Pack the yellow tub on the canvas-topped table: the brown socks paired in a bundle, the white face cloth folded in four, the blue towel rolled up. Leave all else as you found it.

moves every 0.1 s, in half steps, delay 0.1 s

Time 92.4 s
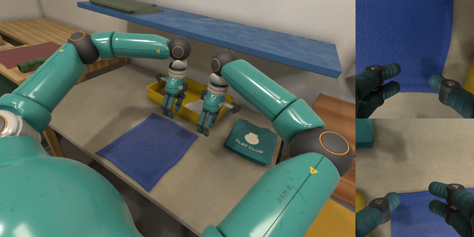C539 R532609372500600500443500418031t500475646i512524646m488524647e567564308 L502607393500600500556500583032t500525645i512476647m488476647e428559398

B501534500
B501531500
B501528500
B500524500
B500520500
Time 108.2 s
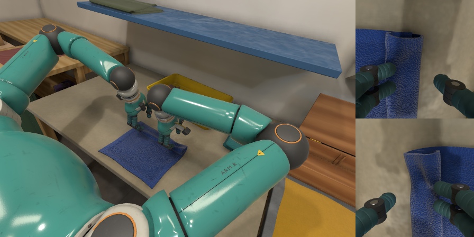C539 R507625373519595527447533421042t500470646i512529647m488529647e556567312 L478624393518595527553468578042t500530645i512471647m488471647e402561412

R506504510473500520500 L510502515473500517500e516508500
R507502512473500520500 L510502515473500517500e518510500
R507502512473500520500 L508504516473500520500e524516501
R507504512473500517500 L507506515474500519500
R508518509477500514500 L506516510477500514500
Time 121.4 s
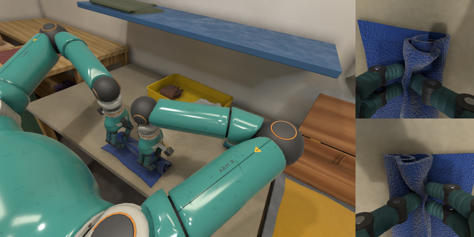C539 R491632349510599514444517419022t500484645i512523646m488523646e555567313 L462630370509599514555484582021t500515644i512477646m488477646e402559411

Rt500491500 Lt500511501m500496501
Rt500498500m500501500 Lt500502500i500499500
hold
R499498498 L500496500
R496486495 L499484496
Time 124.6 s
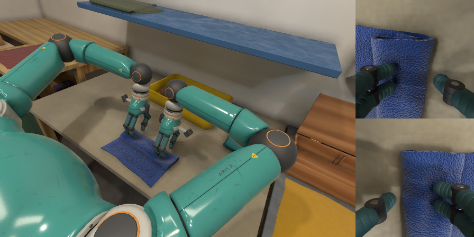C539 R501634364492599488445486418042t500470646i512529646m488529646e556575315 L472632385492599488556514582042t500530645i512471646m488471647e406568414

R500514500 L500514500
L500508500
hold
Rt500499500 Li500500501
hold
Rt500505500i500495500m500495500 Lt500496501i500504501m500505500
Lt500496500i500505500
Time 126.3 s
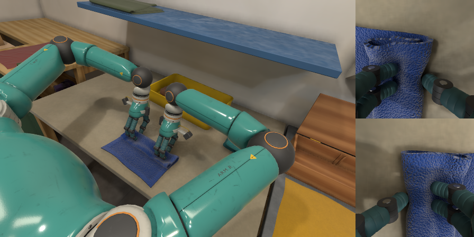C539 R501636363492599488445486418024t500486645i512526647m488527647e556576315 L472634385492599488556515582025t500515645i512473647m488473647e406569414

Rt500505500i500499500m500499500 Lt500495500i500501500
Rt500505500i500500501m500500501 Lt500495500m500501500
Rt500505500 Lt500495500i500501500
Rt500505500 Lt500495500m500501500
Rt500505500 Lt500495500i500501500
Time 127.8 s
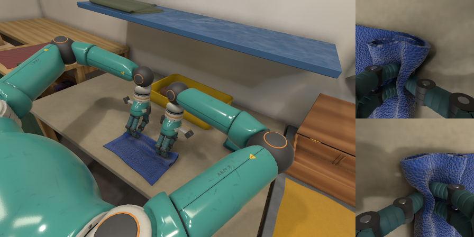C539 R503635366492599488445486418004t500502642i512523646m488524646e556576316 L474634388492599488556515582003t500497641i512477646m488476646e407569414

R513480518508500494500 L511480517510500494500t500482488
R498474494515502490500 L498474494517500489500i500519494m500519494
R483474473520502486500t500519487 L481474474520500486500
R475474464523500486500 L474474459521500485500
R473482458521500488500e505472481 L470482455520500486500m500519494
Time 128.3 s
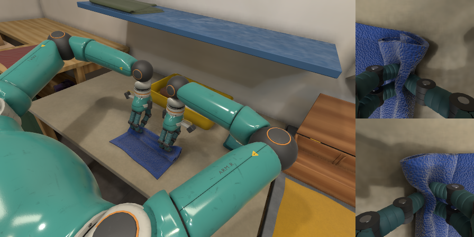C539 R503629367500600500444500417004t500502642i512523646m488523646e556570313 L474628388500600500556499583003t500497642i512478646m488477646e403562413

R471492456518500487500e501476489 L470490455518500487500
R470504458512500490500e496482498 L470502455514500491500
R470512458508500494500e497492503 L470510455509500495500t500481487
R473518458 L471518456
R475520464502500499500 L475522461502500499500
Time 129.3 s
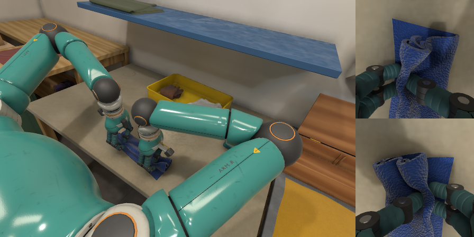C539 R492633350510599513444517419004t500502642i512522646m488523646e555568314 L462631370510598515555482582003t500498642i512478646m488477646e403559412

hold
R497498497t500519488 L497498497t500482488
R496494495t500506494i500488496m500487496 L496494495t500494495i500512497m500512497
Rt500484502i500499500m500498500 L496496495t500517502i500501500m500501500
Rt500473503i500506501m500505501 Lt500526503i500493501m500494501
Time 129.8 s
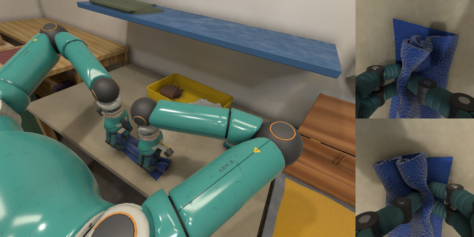C539 R491632349510599513444516418007t500497642i512521645m488522646e555567314 L461631369510598514555483582006t500502643i512479646m488479646e402559411

Rt500471503i500508501m500508501 L500500500t500529503i500491501m500492501
Rt500478501 Lt500521502
R499500498t500491500m500503500 Lt500510500i500497500
Rt500499500 Lt500502500m500499500
R500500500
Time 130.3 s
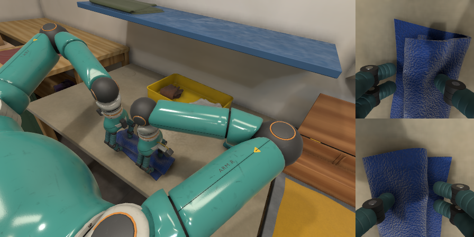C539 R491632349510599513444516418043t500469645i512529646m488529647e555567314 L461631369510598514555483582042t500531646i512471647m488471647e402559411

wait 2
R501500502t500505500i500495500m500495500 L501500502t500495500i500505500m500505500
R503500503503500500500 L503500503
R503500503t500505500m500495500 L503500503t500495500i500505500m500505500
R503500503502500499500t500505500i500495500m500495500 L504500505502500499500t500498500i500501500m500501500
R502500506502500499500t500505498i500496499m500496499 L502500506t500489497i500508498m500508498
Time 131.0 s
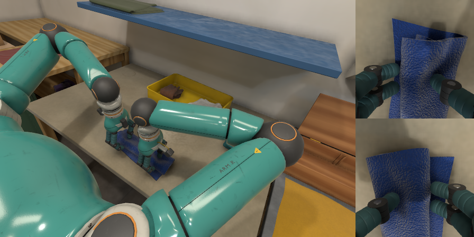C539 R491632349509598515444517419032t500475645i512524646m488524647e555568313 L462631370510598515555482582032t500525646i512476647m488476647e402559412

R504500507503500497500t500516495i500488497m500488497 L504500507502500499500t500479492i500516495m500516495
R508500509505500496500t500524490i500482494m500482494 L506500510503500497500t500475489i500520493m500520493
R510500512507498496500t500517493i500486495m500486495 L509500514507500496500t500485494i500513496m500513496
R513498518509500495500t500507498i500493499m500493498 L511500517509500495500t500495499i500505499m500506499
R513498518508500494500t500503500i500497500m500496500 L513498518510500494500t500498501i500502501m500503501
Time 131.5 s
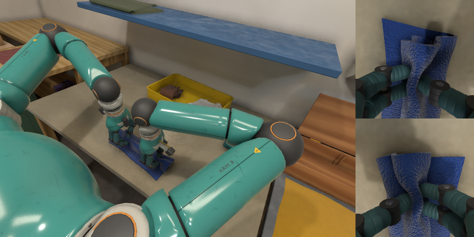C539 R493632352512597519446522419006t500489641i512513643m488513644e555568313 L464630373512597519555478581006t500510641i512488643m488487644e402559412

R511498517508500494500t500500501i500499501m500499501 L511498517508500494500t500500501i500501501m500501501
R509500514507500496500t500499501i500500501 L509500514506500495500t500501501i500500501
R506500508t500499501i500500501m500499500 L505500509m500501500
R503500503502500499500t500499501m500500501 Lt500501501i500500501m500500501
Rt500499501i500500501 Lt500501501i500499501
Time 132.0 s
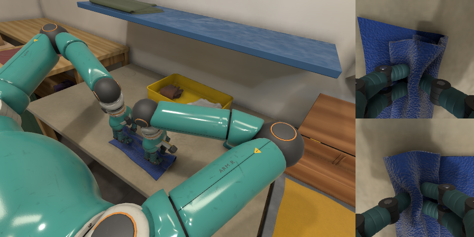C539 R496632356516596524446529421011t500486644i512514646m488514646e555568313 L466630376516596524554471579010t500513644i512486645m488486646e402559412

Lt500501501
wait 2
Rt500502499i500498499m500498499 Lt500498499i500502499m500502499
Rt500510496i500492497m500492497 Lt500490496i500508497m500508497
Rt500519491i500485494m500485494 Lt500481491i500515494m500515494
Rt500524487i500482491m500481491 Lt500477488i500519492m500519492
Ri500483492m500482492 Lt500478488m500518492
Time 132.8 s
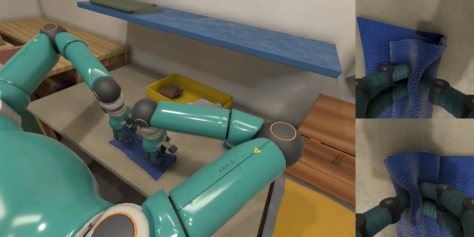C539 R496632356516596524446529421005t500489643i512511645m488511645e555568313 L466630376516596524554471579005t500511644i512489645m488489645e402559412

R501494502502500499500t500522488i500483492m500482492 L503494503502500499500t500478488i500517492m500518492e501488494
R504486505503500497500 L505486506504500499500e501484494
R508476509505500496500 L506476510507500496500
R509470514506500495500 L509472514507500496500
R513472518509500492500 L511472517509500495500
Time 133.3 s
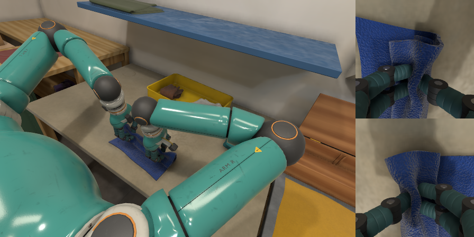C539 R497628357518595527447532421004t500489643i512511645m488511645e555565313 L467626378518595527553467578004t500510644i512490645m488489645e402556410

R515478521510500494500 L512478521510500494500
R514484520509500495500 L511484519509500492500i500517492
R510490515506500495500 L510490515506500495500
hold
R501498502 L503498503
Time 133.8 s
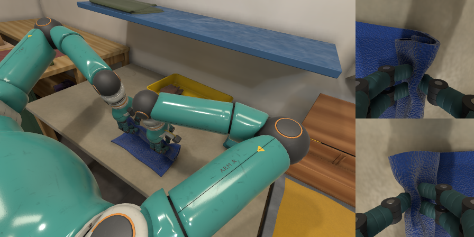C539 R500624362523591533449540424004t500489644i512511645m488511645e555563312 L471622383523591534551460576004t500511644i512490645m488489645e401555410

hold
hold
hold
R506502508 L505502509
R513502518 L511502519502500499500
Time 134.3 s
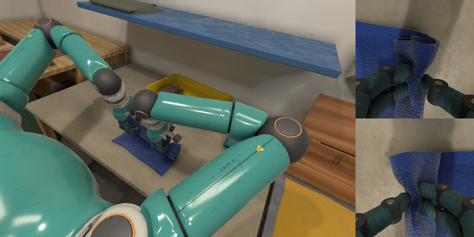C539 R500623363523591533449541424004t500489644i512511645m488511645e555564312 L471622383523591534551460576004t500511644i512490645m488489645e401555410

R519502526 L517502527
R521502532503500500500e503502495 L520502533
R523504533e505500493 L521506535
R522508529 L518510531
R516518523 L515518524
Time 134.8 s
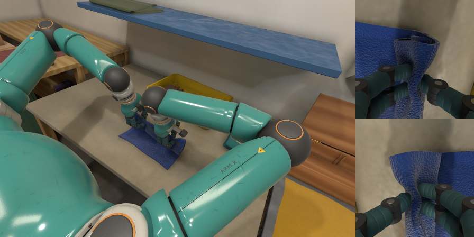C539 R506625371523591534449541424004t500489644i512511645m488511645e556565311 L476623391523591534551459576004t500511644i512490645m488489645e401558411

R510526512 L509526514
R498522494 L496522495e506506501
R486514480 L485514479e502496499
R480510470 L479508468
R477510467 L477508467
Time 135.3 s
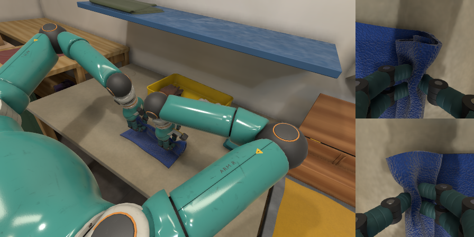C539 R504629369523591534449541425004t500489644i512511645m488511645e556567312 L475628389523591534551459575004t500511644i512490645m488489645e402559412

R477512467498502501500 L477512467
R479512468 L479514468498500501500
R483512473498500501500 L483512473
R488512479498500501500 L486510480497500503500
R494508490498500501500 L493506488
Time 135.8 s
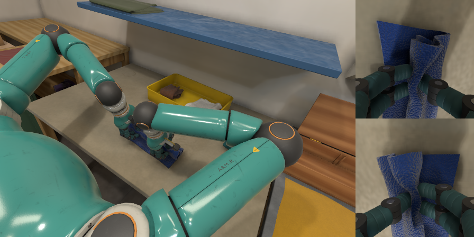C539 R499633361522592533448540425004t500489644i512511645m488511645e555568314 L470631382522592533551460576004t500511644i512490645m488489645e403560412

L497502497
hold
hold
R497494497m500483492 L497496497
R496490493t500513493i500491496m500491496 L496490495t500487493i500509496m500509496
R498492494t500495500i500506501m500506500 L496492495t500505499i500493500m500494500
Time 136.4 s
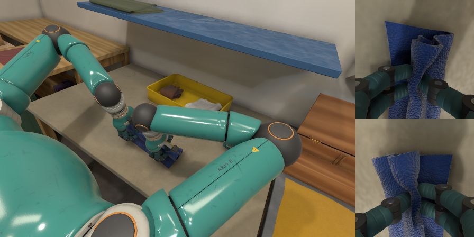C539 R499632360522592533448540424005t500489644i512511645m488511645e555568314 L469631381522592533552461576004t500511644i512490645m488489645e403559412

R499496498t500483502i500517502m500517502 Lt500518502i500483502m500483502
Rt500481502i500518502m500518501 L500500500t500520502i500481502m500482501
Rt500484502i500514501m500514501 Lt500516502m500485501
Rt500493500i500506500m500506500 Lt500506500i500494500m500494500
Rt500499500m500501500 Lt500501500m500499500
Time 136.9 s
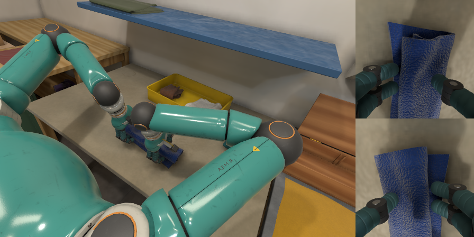C539 R499631360522592533448540424042t500469646i512529647m488529647e555568314 L469630381522592533552461576042t500531646i512471647m488471647e403559412

Lt500499500
hold
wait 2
R497488497 L499488496e497488497
R496474493 L496474493e494476492
R498460494 L496462495
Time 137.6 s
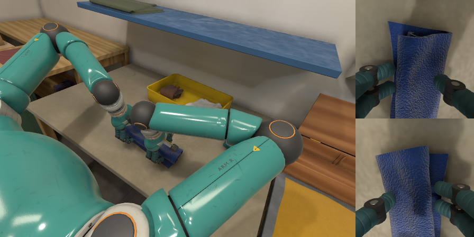C539 R498629359522592533448540424042t500470646i512529647m488529647e555566313 L469627380522592533552461576042t500530645i512471647m488471647e403557411

R500456500497500503500 L501458502498500501500
R510468515490500506500 L510470515491500505500
R517486527482500513500 L517486527482500510500
R520498530474500516500 L520498530474500516500
R520502527471500519500 L520502530473500520500
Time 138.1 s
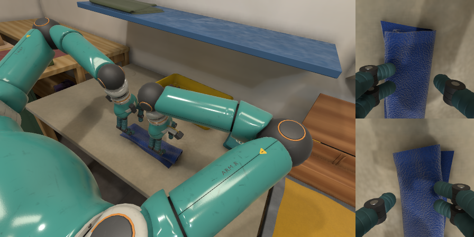C539 R501622363514597521446526420042t500470646i512530647m488529647e556564311 L471621384515597521554474580042t500530645i512471647m488471647e400556411

R519504526470500520500e498508507 L519504529473500520500
R519504526470500520500e496514514 L517504527471500519500
R517504527471500519500e494516518 L516504526470500517500
R515508524473500517500 L516508526472500516500
R513524518480500514500 L512524521480500514500
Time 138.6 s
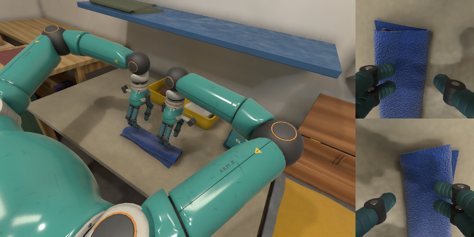C539 R505624369496600494444493418042t500470646i512530647m488529647e555568315 L475622390497600494556506583042t500530645i512471647m488471647e405562412

R507538512488500507500 L507540512488500510500
R504546505494500502500 L503548503
R501546502 L500548500
R500538500 L500536500
R500524500i500499500 L500522500e498504501
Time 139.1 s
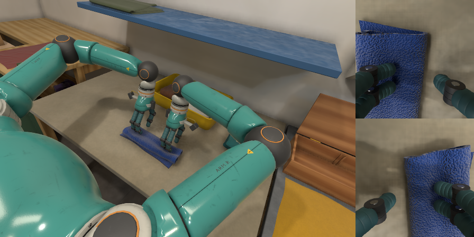C539 R506634371492599488445486418042t500470646i512530647m488529647e554575317 L477633391492599488556514582042t500530645i512471646m488471647e408569413

R500512500 L500512500e500500500
Li500501500e500500500
R500506500
hold
Rt500504500i500496500m500496500 Lt500496500i500504500m500504500
Rt500505500i500495500 Lt500495500m500505500
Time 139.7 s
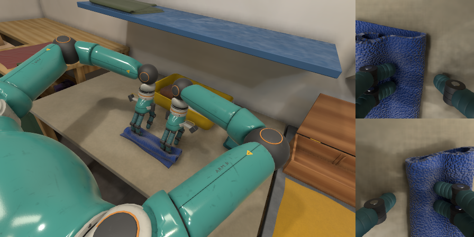C539 R506635371492599488445485418041t500471646i512529646m488528646e555576317 L476634391492599488556514582041t500529645i512471646m488471646e408568413

Rt500505500m500496500 Lt500495500i500504500
Rt500505500i500495500m500496500 Lt500495500i500504500m500505500
Rt500505500m500496500 Lt500495500i500504500m500505500
Rt500505500i500495500m500496500 Lt500495500i500505500m500505500
Rt500505500i500495500m500495500 Lt500495500m500506500
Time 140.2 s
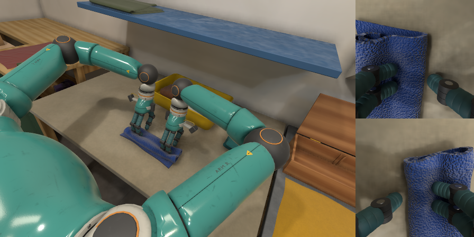C539 R506635370492599487445485418030t500479645i512527647m488526646e555576317 L476634391492599488556514582031t500521645i512473647m488473647e408568413

Rt500505500i500495500 Lt500495500i500505500
Rt500505500i500494500m500495500 Lt500495500i500505500m500506499
Rt500505500i500499500m500500499 Lt500495500i500501500m500502499
Rt500505500m500500499 Lt500495500
Rt500505500 Lt500495500
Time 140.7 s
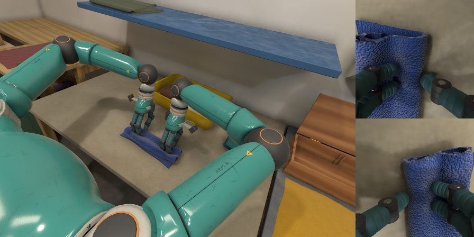C539 R506635370492599487445485418023t500486645i512527647m488527646e555576317 L476634391492599488556514582023t500514645i512473647m488474647e408568413

Rt500505500m500501500 Lt500495500i500501500m500501500
Rt500505500 Lt500495500m500501500
Rt500505500i500499500m500501501 Lt500495500
Rt500505500 Lt500495500m500501500
Rt500505500 Lt500495500
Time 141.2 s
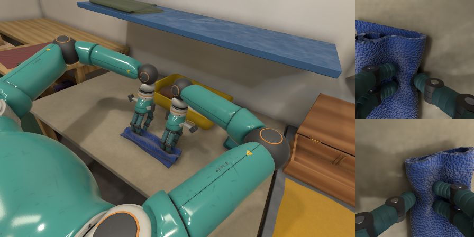C539 R506635371492599488445485418017t500494646i512528647m488528646e555576317 L476634391492599488556514582016t500506646i512473647m488473647e408568413

Rt500505500 Lt500495500m500501500
Rt500509495i500490498m500492499 Lt500491496i500509498m500509498
Rt500518489i500481495m500483496 Lt500483489i500518495m500517495
R501504502t500523484i500475492m500477493 L501502502t500477484i500525492m500524492
R502496499507500496500t500519487 L499494498506500495500t500483488
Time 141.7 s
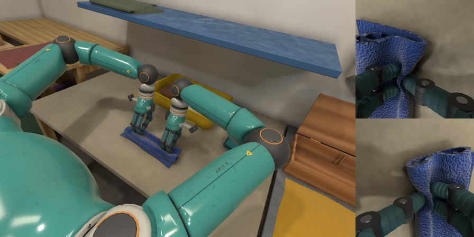C539 R505635370492599488445485418003t500503642i512523646m488523646e555576317 L476634391492599488556514582000t500495641i512479645m488479645e408568413

R498486494514500491500 L495484494512500493500
R491472486521500488500 L490470488520500486500t500484489
R488462479526500484500e508462475 L486460480526500484500m500518494
R481466471527500483500i500480493m500482494e505462478 L481464471527500483500
R476480465527500483500t500519487e503468482 L478478464524500482500
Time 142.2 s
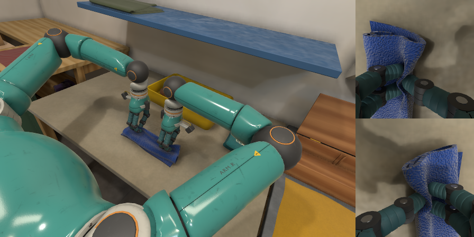C539 R503628367504600506444508417002t500503642i512522646m488522645e556569312 L474626387505600507556492582000t500495641i512481645m488480645e402561412

R475494464523500484500m500482494 L474494459521500485500
R474504462518500487500 L473506458518500487500
R475516461512500493500m500482494 L472516461512500493500
R476522462506500495500 L475522464507500496500
R481522471503500497500 L481522471e512500498
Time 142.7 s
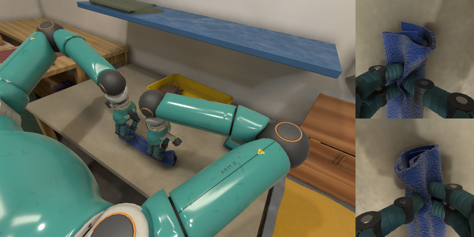C539 R497630357514597522446526420001t500502643i512521646m488521645e556566312 L467628377515596522554474580000t500495641i512481645m488481645e402558411

R486518480 L486518480e509498498
R494510490 L493510488
R497504497
hold
hold
R501496502 L500496503
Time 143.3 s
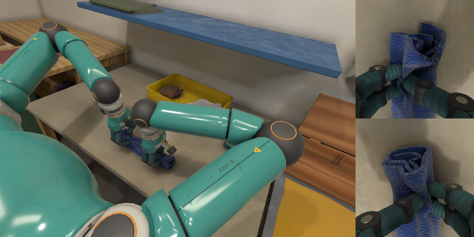C539 R495632354515596522446527420001t500502643i512521646m488521645e555567313 L465631374515596522554474580000t500495641i512481645m488481645e403558411

R503492503t500508493i500487496m500488496 L501492504t500495495i500511496m500511496
Rt500486501i500499499m500499499 L503494503t500517503i500499500m500499500
Rt500474503i500507501m500507501 Lt500530504i500491501m500491501
Rt500472503i500510501m500510502 Lt500529504i500489502m500489502
Rt500477502 Lt500523502
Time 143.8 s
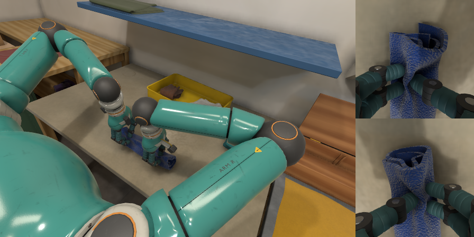C539 R495631355515596522446526420021t500485645i512523646m488523646e555567313 L465630375515596522554474580021t500516645i512477646m488477646e402557411

Rt500489500i500504500 Lt500510501
Rt500497500i500501500m500501500 Lt500504500i500499500m500499500
hold
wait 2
R500498500498500501500t500494500i500506500m500506500 L500498500498500501500t500505500i500494500m500494500
R500494500496500501500t500486500i500514500m500514500 L500494500497500503500t500514500i500485500m500486500
